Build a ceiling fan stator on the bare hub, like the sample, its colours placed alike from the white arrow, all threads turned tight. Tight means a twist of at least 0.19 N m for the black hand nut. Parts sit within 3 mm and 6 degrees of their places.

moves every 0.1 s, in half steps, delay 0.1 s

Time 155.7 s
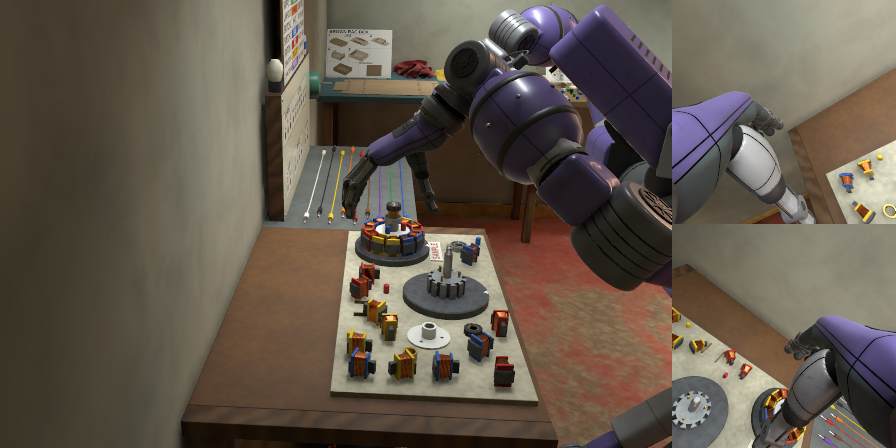C524 R555591569500600501400500499096t515488623i521606624m504606625r487607622e637557617 L521592478500600500600500500096t515512623i521394624m504394625r487393622e581577421

hold
Rm500498500
Ri498500500m500481499r500489501
Ri496500500m500456485r500458494
Ri495500500m502445462r502437467
Rm502459456r503449447
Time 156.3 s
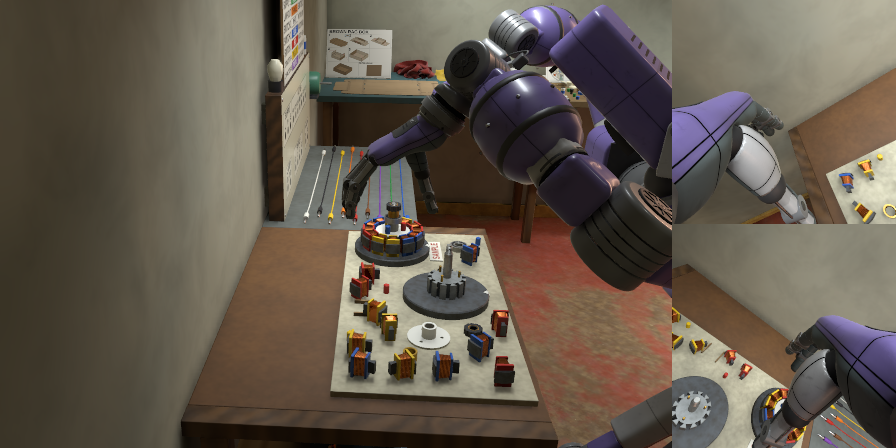C524 R555591569500600501400500499091t515488623i519605624m504584623r487590622e637557617 L521592478500600500600500500096t515512623i521394624m504394625r487393622e581577421

Ri498500500m502482469r502478457
Rr501496479
Rm500499494r500499493
Rm500500495r500500495
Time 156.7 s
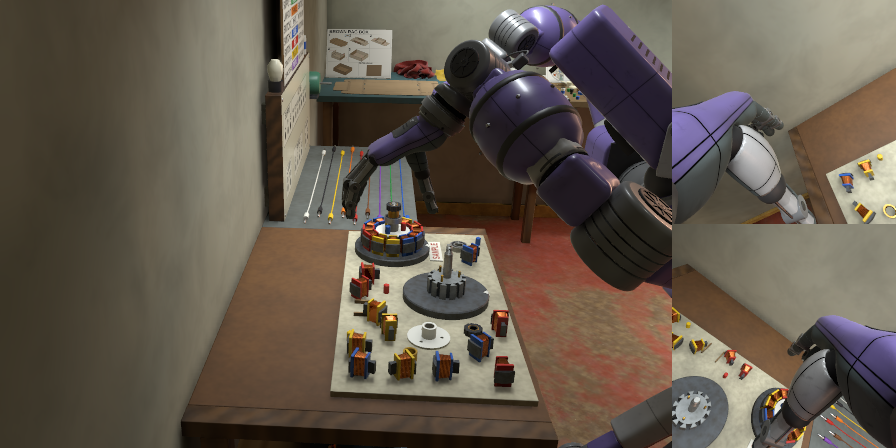C524 R555591569500600501400500499071t515488623i516605624m506543578r490540570e637557617 L521592478500600500600500500096t515512623i521394624m504394625r487393622e581577421

R500496500 L500496500
R500488500m500500499e500490500 L500488500e492504504
R502478501e502480501 L502476501e489502507
R502468501e504468499 L502468501e490490509
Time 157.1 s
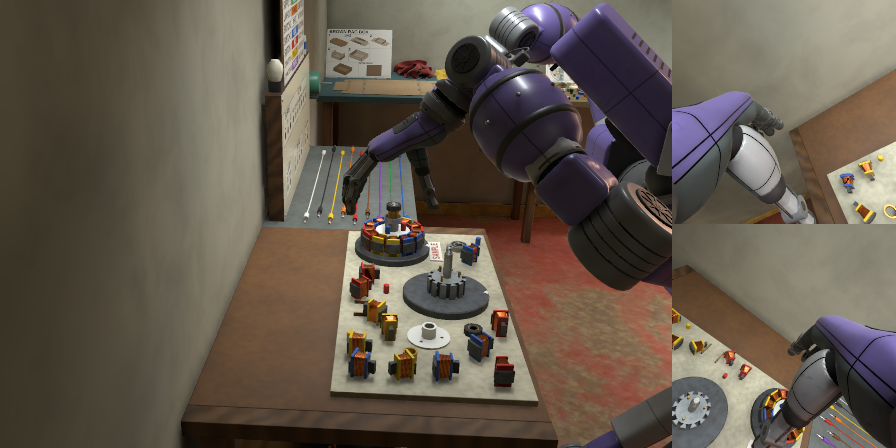C524 R555589569500600501400500499071t515488623i515605624m506543574r490540566e637557616 L521589478500600500600500500096t515512623i521394624m504394625r487393622e581577421

R502460501e503460497 L502460501e492482510
R501452498499500502500e503456497 L500450500499500502500e493474512
R501446498e504454495 L500446500e495468513
R500452500e504454495 L500452500e498468512
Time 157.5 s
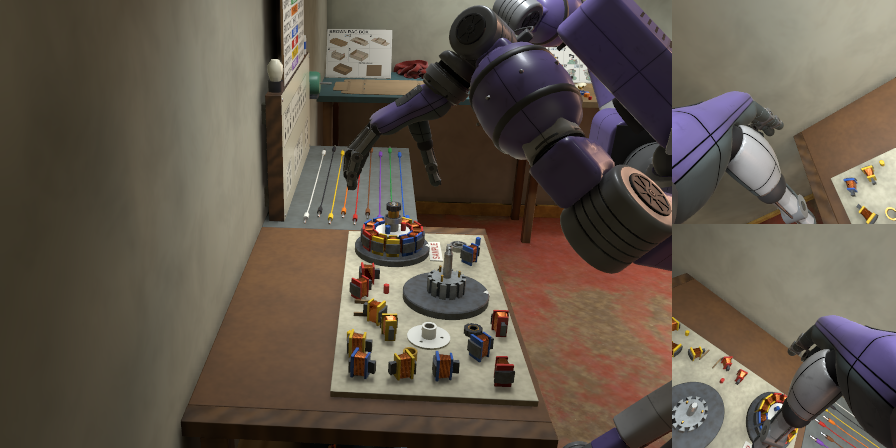C524 R556581568499600500400499499071t515488623i515605624m506543575r490540566e638548616 L521581478499600500600501500096t515512623i521394624m504394625r487393622e579573423

R499456502e503456497 L500456500e499468508
R500458500e503456497 L500458500e499466508
R502456501e505454498 L502456501e501464509
R502454501e506452496 L502454501e502464507
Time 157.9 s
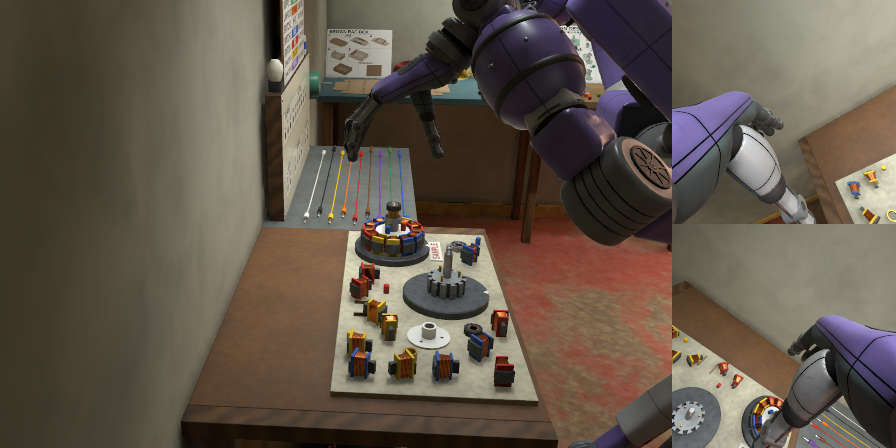C524 R556570568499600500400499499071t515488623i515605624m506543575r490540566e639538615 L521569478499600500600501500096t515512623i521394624m504394625r487393622e578566426

R502452501e506452496 L502452501e504462508
R500456500e506454496 L500456500e504462506
R500462500e505456498 L500460500499500502500e505466504
R500462500501500503500e507456498 L502460501e504466506
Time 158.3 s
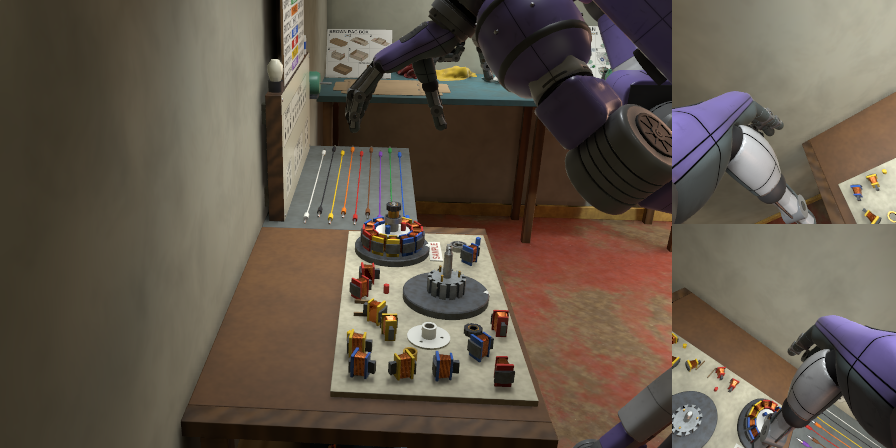C524 R556560569499600500400499499071t515488623i515605624m506543575r490540566e640528614 L521559478499600500600501500096t515512623i521394624m504394625r487393622e579557427

R503454499e510450497 L502454501e508462507
R503456499e508448495 L502456501e508460507
R502458501e508448495 L500458500e511460506
R500458500e509446493 L500458500e512460509
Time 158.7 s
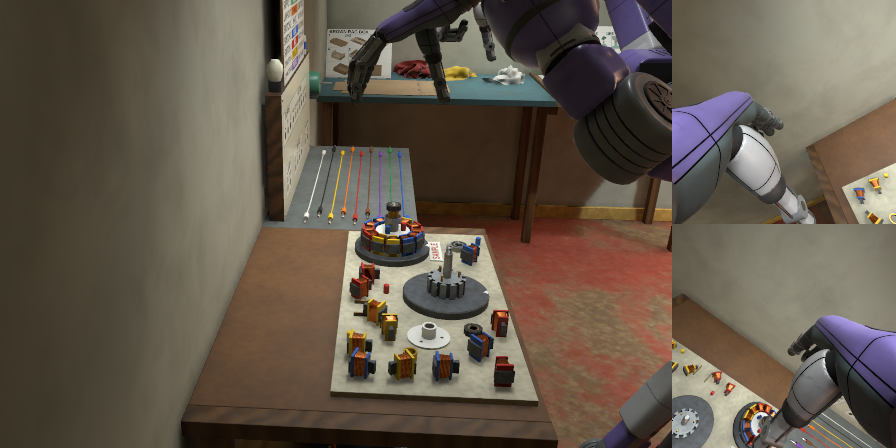C524 R556551568498600501400498499071t515488623i515605624m506543575r490540566e641518613 L522551478498600500600502500096t515512623i521394624m504394625r487393622e580549429

R500460500e509448493 L500460500e514464509
R500460500e509448493 L500460500e515464512
R499464502e510448491 L500464500e517466512
R497468501e508450490 L498470499e518470515
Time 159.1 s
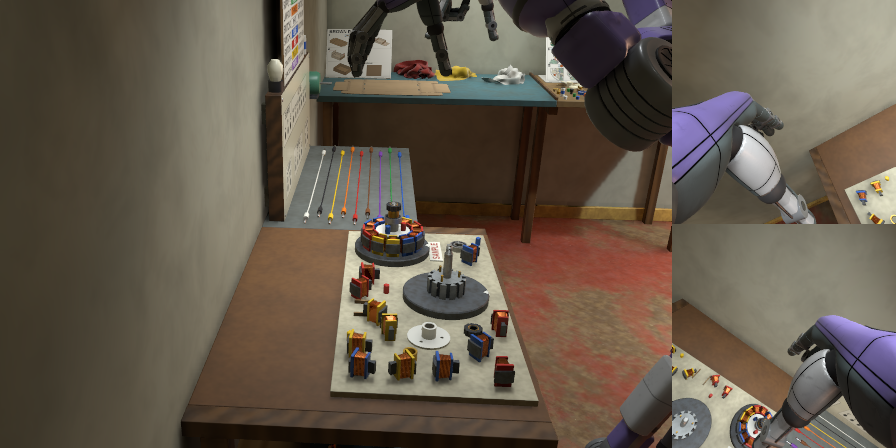C524 R557542568498600501400498499071t515488623i515605624m506543575r490540566e643506612 L522542478498600500600502500096t515512623i521394624m504394625r487393622e583541432

R496478499499500497500e504452489 L496482499e520474516
R494488500e502462490 L494492500501500498500e515484516
R494504500501500498500 L493506502e503502514
R495508502 L494512500e495512507
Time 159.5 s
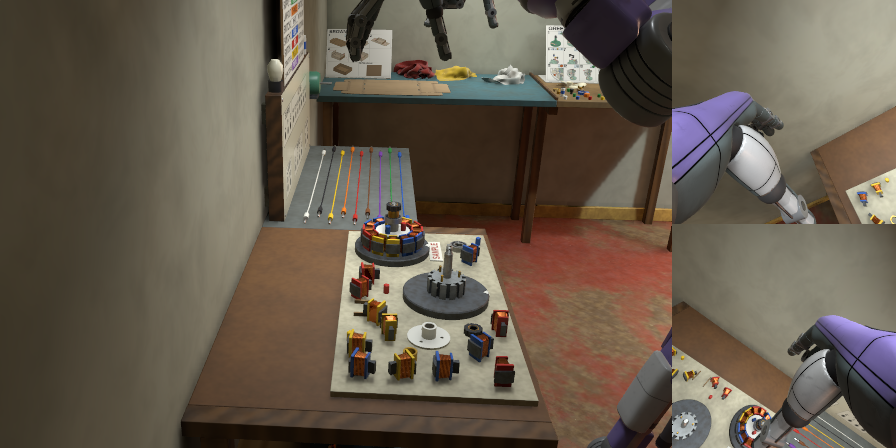C524 R556537568499600501400499499071t515488623i515605624m506543575r490540566e644496609 L521537478500600500600500500096t515512623i521394624m504394625r487393622e587535435

L498500499500500500500
R503492499499500502500
hold
hold
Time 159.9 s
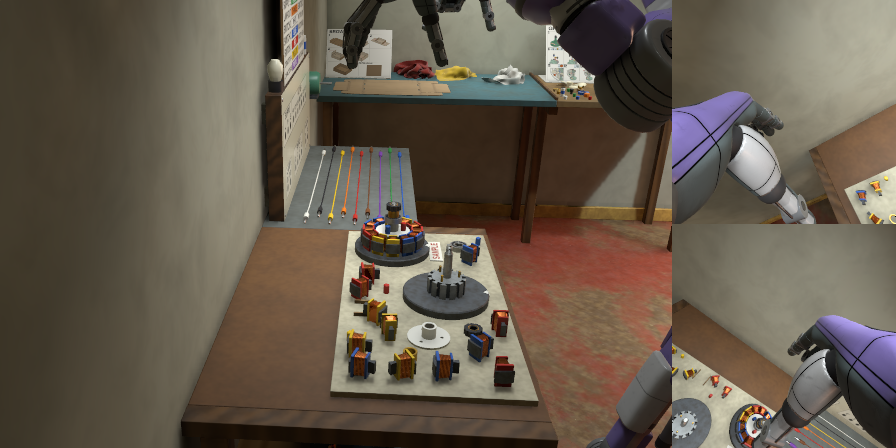C524 R555538569500600501400500499071t515488623i515606624m506543575r490540566e644495609 L520539478500600500600500500096t515512623i521394624m504394625r487393622e587536436

B500503500
B500508500
B501514500
R502496494 B501520500
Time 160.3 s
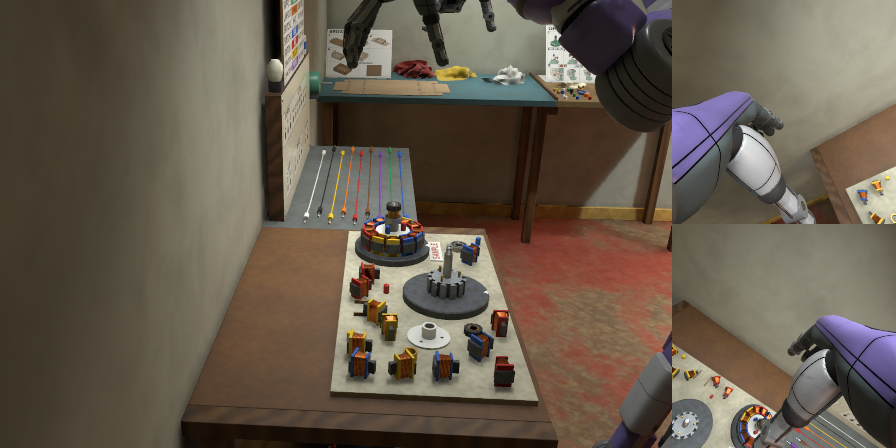C524 R555538567500600500400500499071t515488623i515606624m506543575r490540566e644495607 L520538477500600500600500500096t515512623i521394624m504394625r487393622e587536435

B502526501
B502530501
B502532500
B502534500
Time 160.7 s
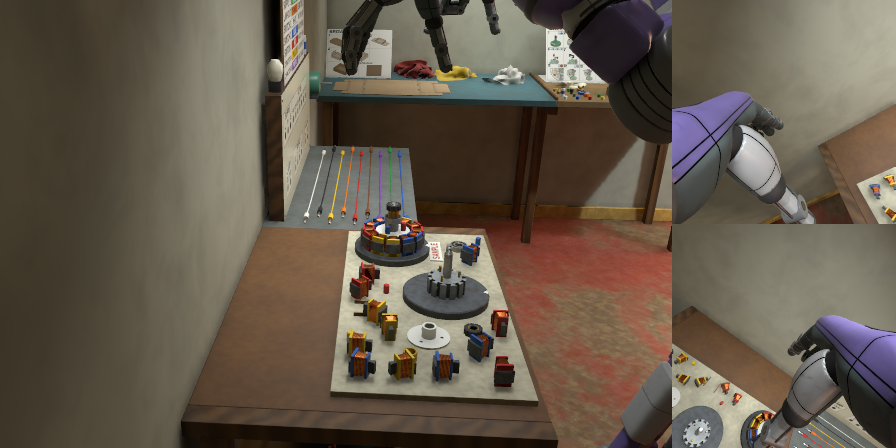C524 R554538554500600501400500499071t515488623i515606624m506543575r490540566e643495597 L520538464500600500600500500096t515512623i521394624m504394625r487393622e586536424

B502535501
B501534501
B501531500
B502528500
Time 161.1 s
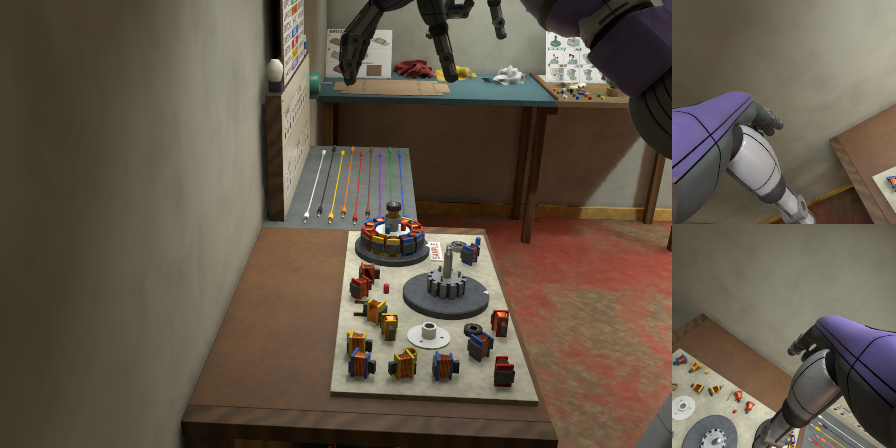C524 R553538539500600501400500499071t515488623i515606624m506543575r490540566e642495582 L519538448500600500600500500096t515512623i521394624m504394625r487393622e586536409

B502523500
B501518500
B500512500
hold
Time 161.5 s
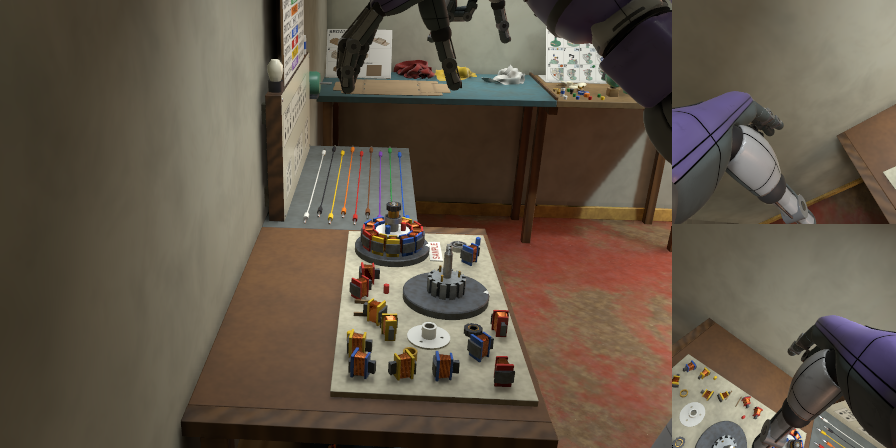C524 R553538530500600501400500499071t515488623i515606624m506543575r490540566e641495571 L518538440500600500600500500096t515512623i521394624m504394625r487393622e585536398

hold
hold
hold
hold
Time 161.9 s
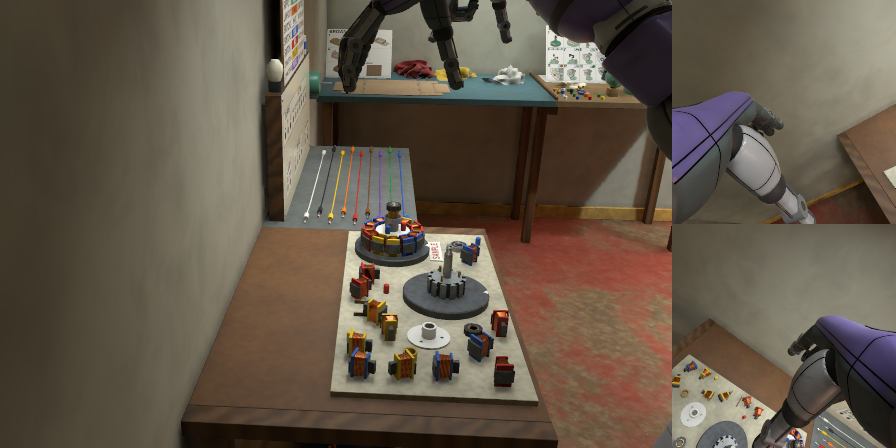C524 R553538530500600501400500499071t515488623i515606624m506543575r490540566e642495570 L519538440500600500600500500096t515512623i521394624m504394625r487393622e585536397

hold
hold
hold
hold
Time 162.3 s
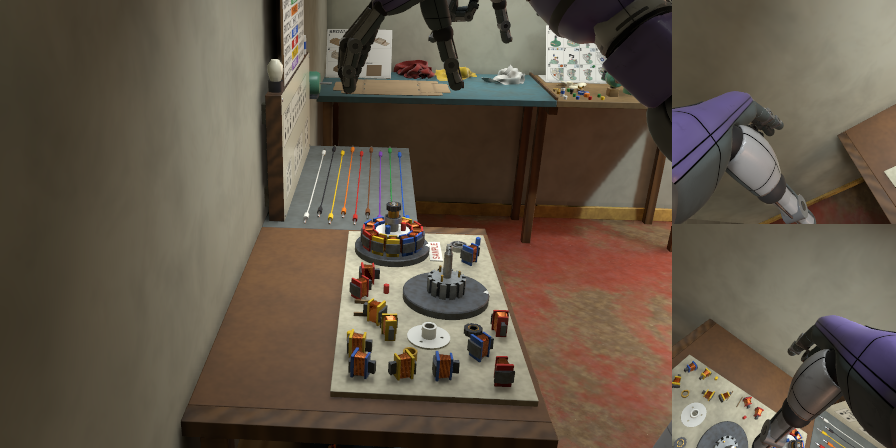C524 R553538529500600501400500499071t515488623i515606624m506543575r490540566e642495570 L519538439500600500600500500096t515512623i521394624m504394625r487393622e585536397

hold
hold
R500500500498502499500
R501502503490506498500
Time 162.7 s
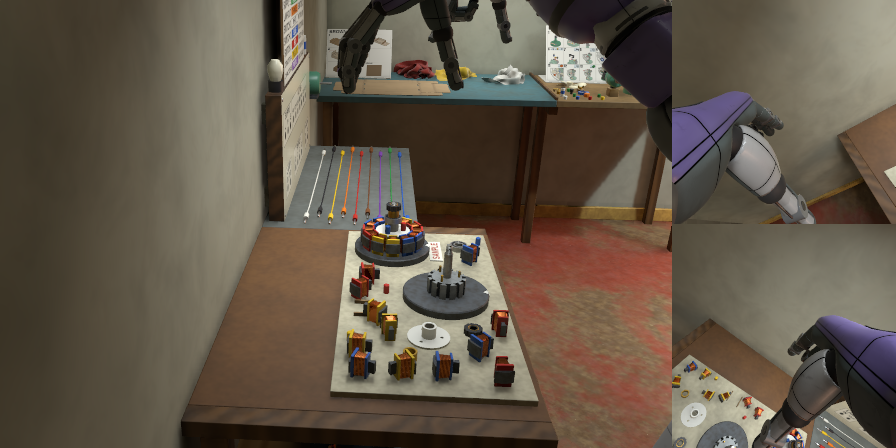C524 R553538529500600501400500499071t515488623i515606624m506543575r490540566e642495570 L519538439500600500600500500096t515512623i521394624m504394625r487393622e585536397

R504506506480512497500e510510514
R506508506465518496500e517514519
R508510507453526494500e521520525
R507510509442534490500e523530532
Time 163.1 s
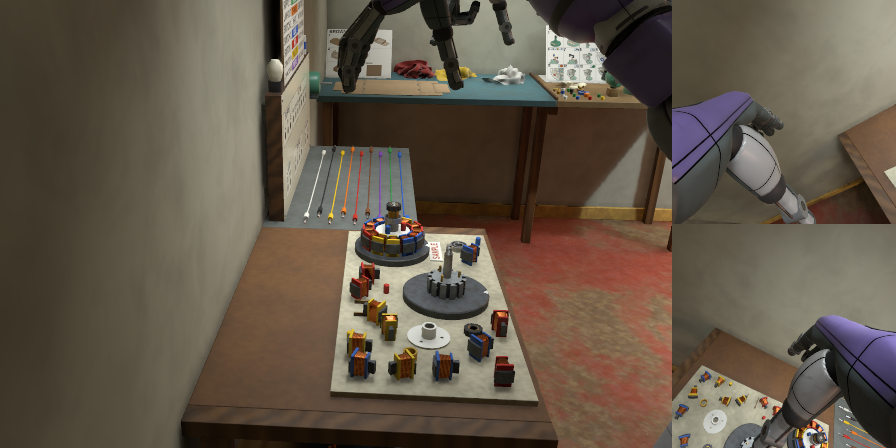C524 R554539530501598481400503509071t515488623i515606624m506543575r490540566e643497572 L519538439500600500600500500096t515512623i521394624m504394625r487393622e585536397

R505506510426542486500e524540539
R502502511415546482500e526546541
R499498515403552475500e529556544
R491496518394556470500e527564544
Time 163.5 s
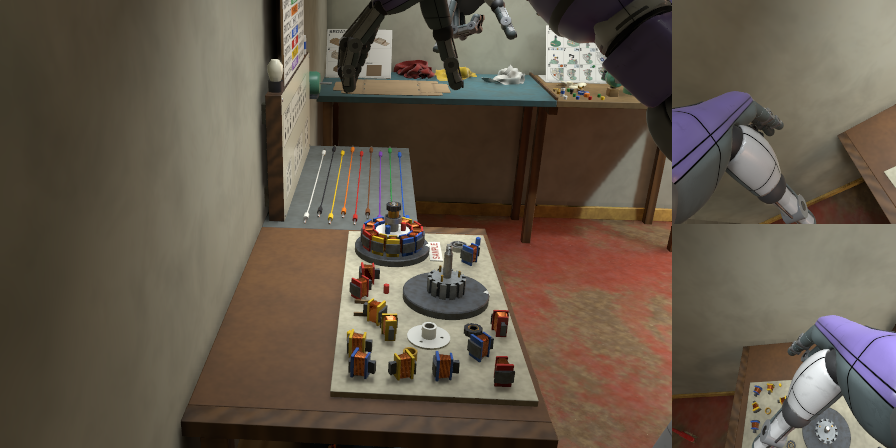C524 R555539530497571429410528532071t515488623i515606624m506543575r490540566e649506580 L519538439500600500600500500096t515512623i521394624m504394625r487393622e585536397

R482496526385558465500e522576544
R475496534376558455500e519584541
R467508543365556445500e510594538
R456524552357552436500e501602532
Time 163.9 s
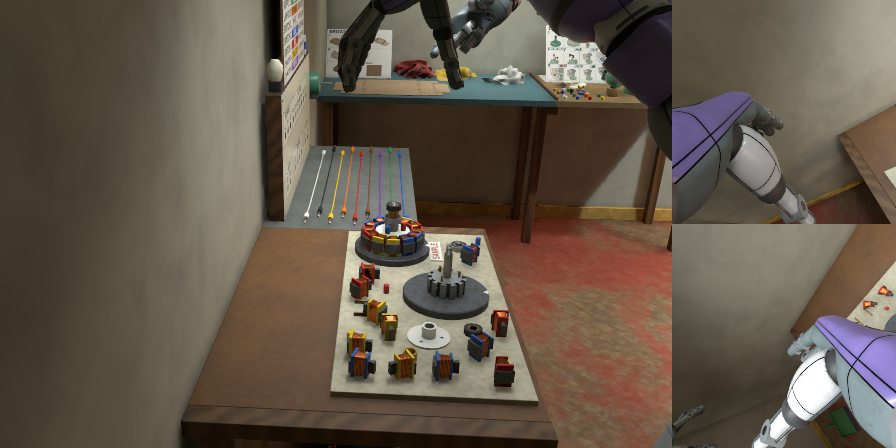C524 R551536534473505404435573522071t515488623i515606624m506543575r490540566e654522590 L519538439500600500600500500096t515512623i521394624m504394625r487393622e585536397

R447542553350548427500e491608524
R441576547346542415500e479608518
R437598528348534409500e470606506
R436620507349526405500e459606496
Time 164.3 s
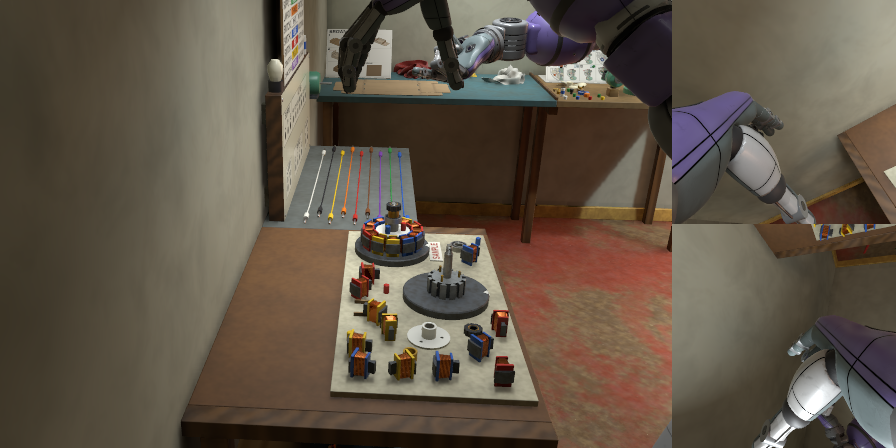C524 R536545548421449465483572433071t515488623i515606624m506543575r490540566e652544595 L519538439500600500600500500096t515512623i521394624m504394625r487393622e586536397

R437636481354522403500e447600487
R442626456365520402500
R451634440378518403500
R459622430387522406500
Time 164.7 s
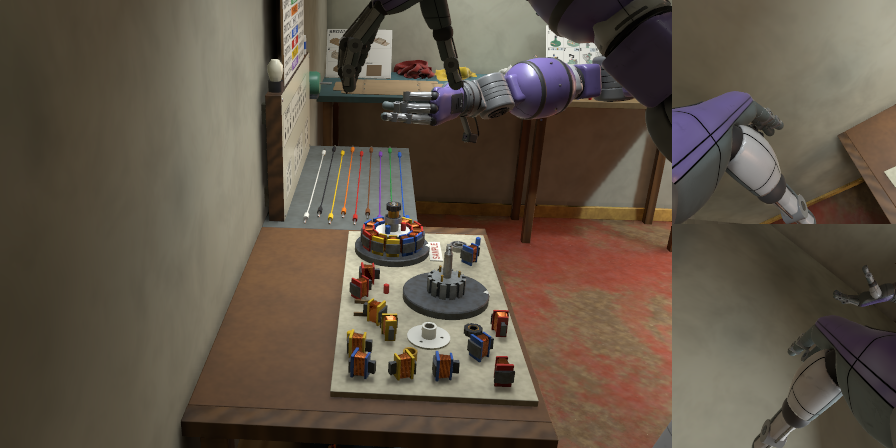C524 R522577544401510509489482402071t515488623i515606624m506543575r490540566e641566593 L519538439500600500600500500096t515512623i521394624m504394625r487393622e585536397

R468610431403528410500e441568457
R477592441422530416500
R485574454438532424500
R494564464450532433500
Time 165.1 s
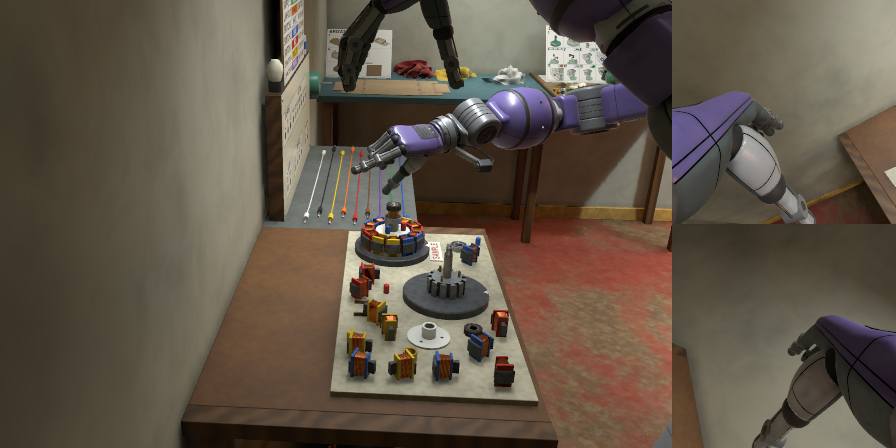C524 R516602529431572497445445438071t515488623i515606624m506543575r490540566e628581584 L519538439500600500600500500096t515512623i521394624m504394625r487393622e585536397

R501552468458532440500
R508544473465530445500
R511538474470528449500
R513534475475526453500e474524467
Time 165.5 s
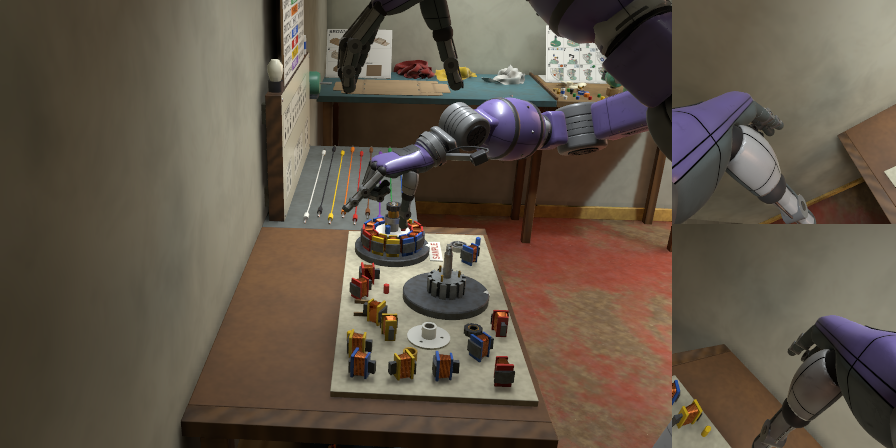C524 R518613522463591484415460466071t515488623i515606624m506543575r490540566e620589576 L519538439500600500600500500096t515512623i521394624m504394625r487393622e585536397

R515526476478522460500e479524469
R517522476481520463500e482518472
R516516480487516470500e485510477
R514514484490512475500e488510481
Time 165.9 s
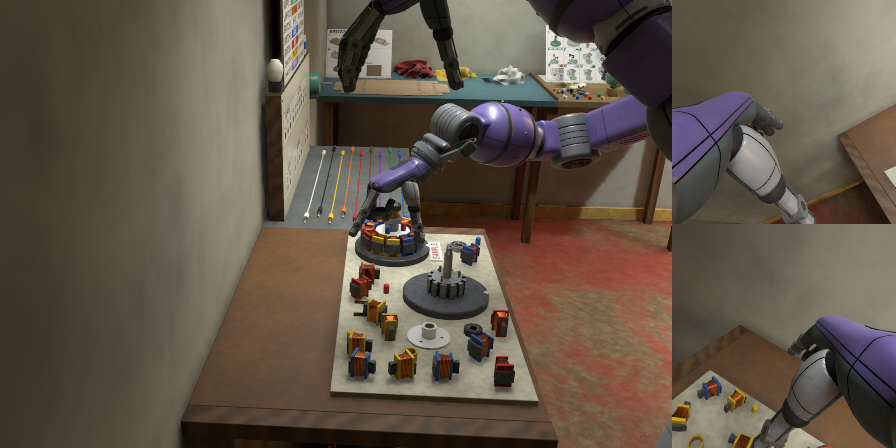C524 R523620516492595470401488490071t515488623i515606624m506543575r490540566e615593569 L519538439500600500600500500096t515512623i521394624m504394625r487393622e585536397

R510510489492510482500
R507506492495506490500
R504502495498502495500
R501500498
